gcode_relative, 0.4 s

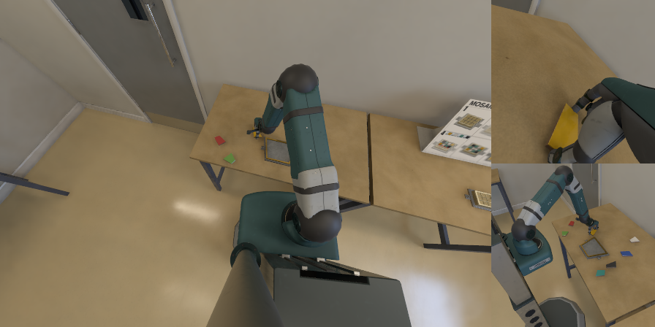R 591 167 17, 0 9 -100, 99 15 1, 44, tips 15 6 124, 15 86 125, 6 44 72. Base. Head 5 66. Camera 0 178 849, 41 4 -91, 9 -100 0

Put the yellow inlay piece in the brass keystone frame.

G91 G1 X-3.5 Y-3.9 Z16.3 A0.0 B0.0 C-0.3 S28.7
M100 (thumb) 0.3 1.2 0.0
M100 (index) -0.3 -0.9 0.0
M100 (middle) 0.0 0.1 -3.8
